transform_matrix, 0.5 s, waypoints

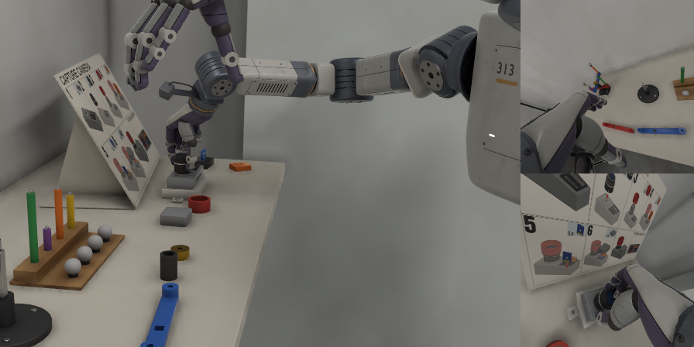R 409 -647 74, 0 2 -100, 20 -98 -2, 29, tips 15 17 124, 15 77 125, 6 44 74, -10 41 64, -22 39 58. L 625 -37 345, 0 0 -100, -100 0 0, 96, tips 15 12 123, 21 -106 124, 4 -106 125, -13 -107 122, -28 -104 102. Camera 889 675 447, -43 -86 -27, -90 44 4
right matrix: 0.979 0.205 -0.004 0.409 0.205 -0.979 0.015 -0.647 -0.001 -0.016 -1.000 0.074; gripper: 0.029; thumb: 0.015 0.017 0.124; index: 0.015 0.077 0.125; middle: 0.006 0.044 0.074; ring: -0.010 0.041 0.064; little: -0.022 0.039 0.058
left matrix: 0.001 -1.000 -0.002 0.625 -1.000 -0.001 0.000 -0.037 0.000 0.002 -1.000 0.345; gripper: 0.096; thumb: 0.015 0.012 0.123; index: 0.021 -0.106 0.124; middle: 0.004 -0.106 0.125; ring: -0.013 -0.107 0.122; little: -0.028 -0.104 0.102

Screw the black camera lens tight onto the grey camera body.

right matrix: 0.305 0.952 -0.004 0.406 0.952 -0.305 0.004 -0.649 0.002 -0.004 -1.000 0.075; thumb: 0.014 0.016 0.124; index: 0.015 0.078 0.125; ring: -0.010 0.041 0.066; little: -0.021 0.039 0.059
left matrix: 0.001 -1.000 0.000 0.624 -1.000 -0.001 0.000 -0.037 0.000 0.000 -1.000 0.346
